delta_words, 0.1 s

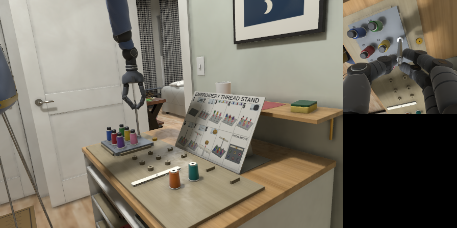R -203 205 1225, 0 100 -1, 98 1 19, 4, tips 0 -14 177, 15 14 178, -15 10 178. Camera 422, -2 21 98, 100 8 0

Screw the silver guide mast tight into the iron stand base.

R left 3 down 1 cw 27 close 4t500511496i500492498m500495498
